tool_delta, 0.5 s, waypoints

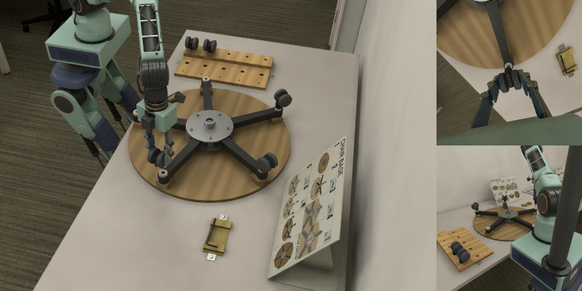R -158 969 954, -2 100 -3, 85 0 -53, 47. Base. Camera 1116, 1 70 71, 100 -1 0

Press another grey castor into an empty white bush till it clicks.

R500500522500500500482 B500500500
